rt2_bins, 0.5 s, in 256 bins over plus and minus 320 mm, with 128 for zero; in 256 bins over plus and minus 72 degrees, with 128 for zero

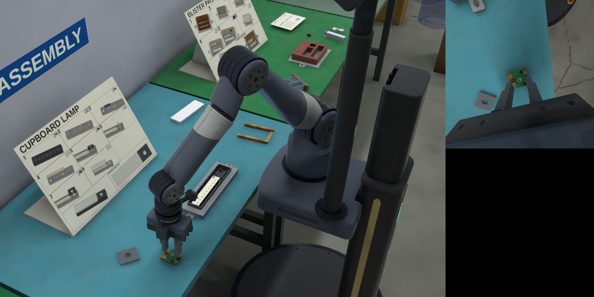R 286 439 47, 0 0 -100, -100 -4 0, 29. Base. Camera -289 1272 1204, 35 -69 -63, -89 -45 0

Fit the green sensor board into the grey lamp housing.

0 128 127 121 128 128 128 187 128 128 128
